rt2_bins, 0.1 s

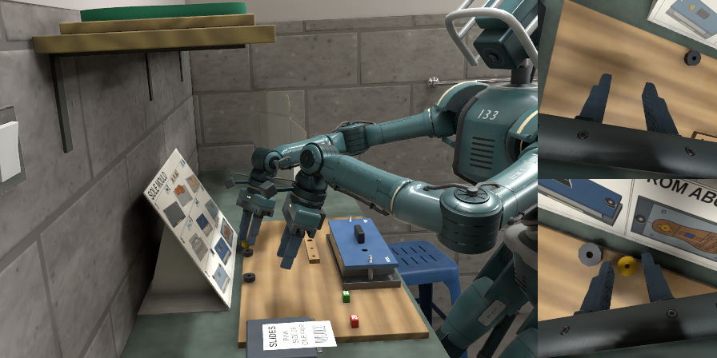R 646 -136 44, 29 18 -94, 52 -85 0, 34. L 562 179 123, 34 -4 -94, 9 -99 8, 38. Base. Camera 600 1147 547, -1 -97 -26, -100 3 -5

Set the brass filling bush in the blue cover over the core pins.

0 128 128 128 128 128 128 176 128 128 128 128 128 128 167 128 128 128
